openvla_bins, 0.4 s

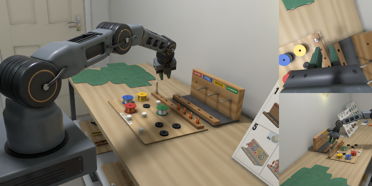R 121 -87 1257, 6 62 79, 97 -22 10, 24. Base. Camera 1314, 2 -93 -37

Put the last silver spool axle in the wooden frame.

108 121 146 154 152 169 65 128 128 128
